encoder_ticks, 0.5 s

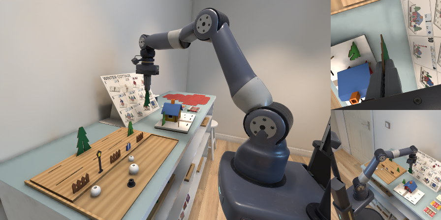R joints 28 43 48 0 88 68, 560 -263 210, 1 0 -100, 100 -10 1, 3. Torso joints 490. Base. Camera 244 523 356, 25 -92 -30, -96 -27 3
2367,2538,2597,2054,3050,2818,3,490,0,0,2048

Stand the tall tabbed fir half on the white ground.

2503,2555,2524,2052,3107,2668,0,490,0,0,2048
